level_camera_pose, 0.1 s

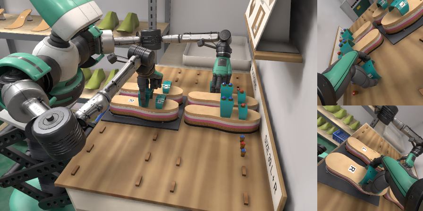R -43 480 876, -1 100 0, 23 1 97, 56, tips 16 11 125, 24 82 125, 6 82 125, -10 43 56, -22 42 51. L 248 541 1053, -1 100 1, 22 0 98, 57, tips 15 -11 124, 24 -83 126, 7 -83 125, -10 -40 61, -21 -40 55. Base. Camera 581, 0 51 86, 100 0 0
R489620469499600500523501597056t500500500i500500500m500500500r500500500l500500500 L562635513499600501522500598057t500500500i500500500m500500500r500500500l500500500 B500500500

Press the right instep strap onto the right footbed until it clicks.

R489621469499600500523501597041t502531494i499484498m500486497r500500501l501500500 L562635513499600501522500598042t502471494i499516498m500516496r500500498l500500499
